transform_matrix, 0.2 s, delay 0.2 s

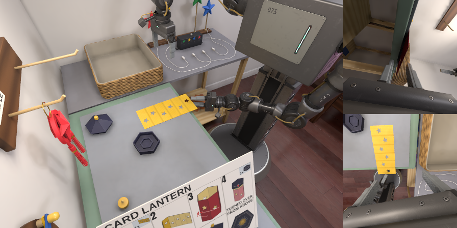R 427 -339 294, 0 0 -100, 0 -100 0, 110. L 336 -216 7, 75 -66 0, 0 0 100, 32. Base. Camera 858 273 717, -40 -52 -76, -79 62 -1
right matrix: 1.000 0.000 0.000 0.427 0.000 -1.000 0.001 -0.339 0.000 -0.001 -1.000 0.294; gripper: 0.110
left matrix: 0.662 -0.004 0.749 0.336 0.749 0.001 -0.662 -0.216 0.001 1.000 0.004 0.007; gripper: 0.032
base: 0.000 0.000 0.000

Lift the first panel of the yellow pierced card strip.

left matrix: 0.663 -0.001 0.749 0.348 0.749 0.000 -0.663 -0.226 0.001 1.000 0.001 0.007
